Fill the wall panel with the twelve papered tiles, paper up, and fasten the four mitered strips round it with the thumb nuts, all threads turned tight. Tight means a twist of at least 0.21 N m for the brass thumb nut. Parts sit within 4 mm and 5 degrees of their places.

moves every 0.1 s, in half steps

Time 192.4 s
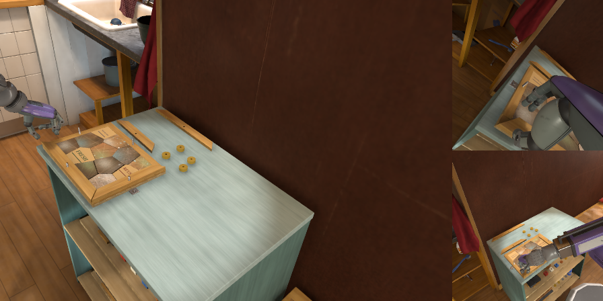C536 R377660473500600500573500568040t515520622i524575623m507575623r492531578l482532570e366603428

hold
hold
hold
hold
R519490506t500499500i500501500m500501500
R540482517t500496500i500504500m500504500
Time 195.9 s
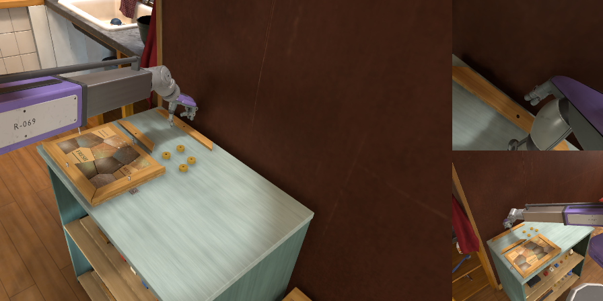C536 R478666521500600500572500569070t515505622i524590623m507590622r492531578l482532570e452610476

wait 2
R500500500
R500504500501498498500
R500508500
R501510498
R503510499
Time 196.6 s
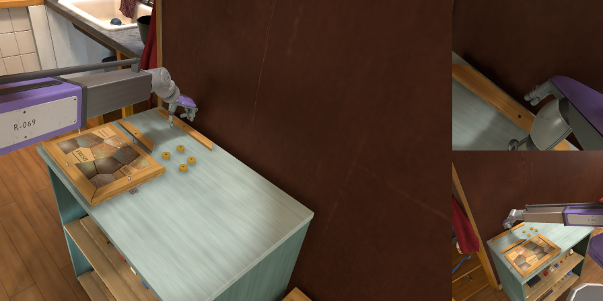C536 R478668521501600500571500570070t515505622i524590623m507590622r492531578l482532570e452612476

R503508499
R502506501
hold
hold
hold
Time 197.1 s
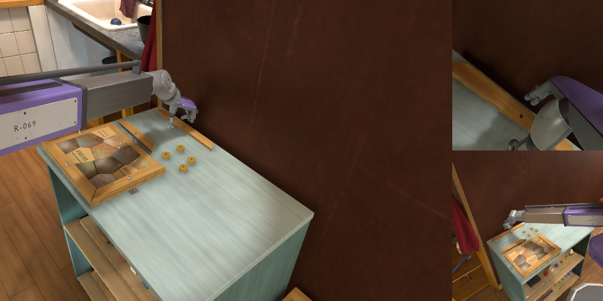C536 R479670521501600500571500570070t515505622i524590623m507590622r492531578l482532570e453613476

R499506497
R499514497
R499520497
R501520498
R501512498
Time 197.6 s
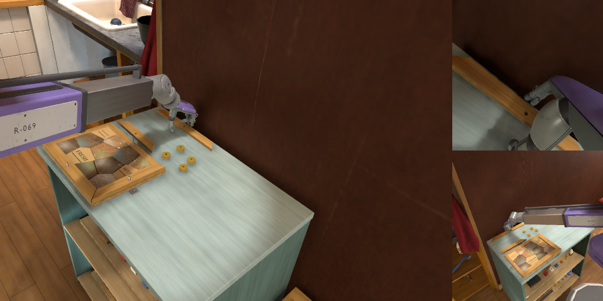C536 R479674521501600500571500570070t515505622i524590623m507590622r492531578l482532570e452617476

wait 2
Rt500503499i500499500m500498500
Rt500506499i500496500m500494500
Ri500495500
Ri500494500m500495500
Ri500494500m500495500
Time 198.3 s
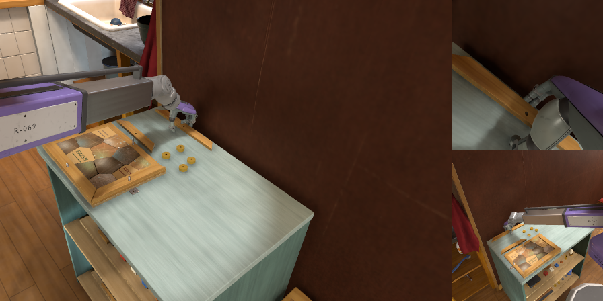C536 R479674521501600500571500570058t515511621i524584623m507584622r492531578l482532570e453617476

Ri500494500
Rt500502500i500494500m500495500
Ri500494500m500496500
Rt500503500i500494500m500496500
Rt500503500i500495500m500496500
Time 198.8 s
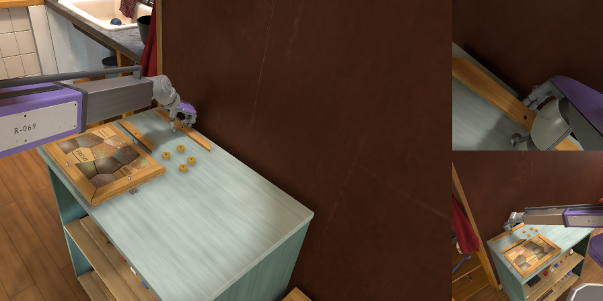C536 R479674521501600500571500570048t515514621i524575623m507577622r492531578l482532570e453617476

Ri500496500m500496500
Rt500503500i500496500m500496500
Rt500503500i500496500m500496500
Rt500503500i500496500m500496500
Rt500504500i500496500m500496500
